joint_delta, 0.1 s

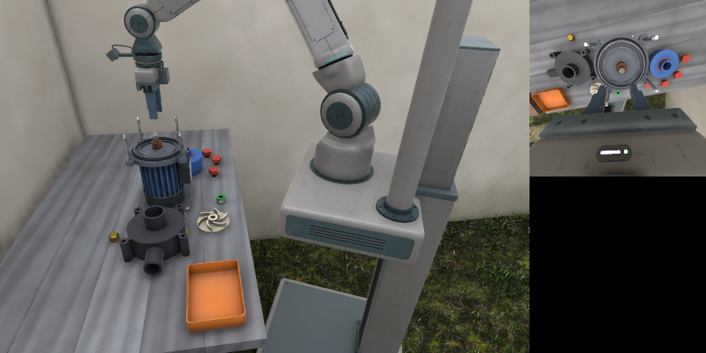R joints 21 28 35 98 -19 59 2, 567 47 1058, 1 -1 -100, 33 -94 1, 43. Torso joints 561. Base. Camera 33 814 1401, 24 -82 -52, -96 -29 2

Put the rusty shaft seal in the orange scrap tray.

R491529487489484483503500 B500500500
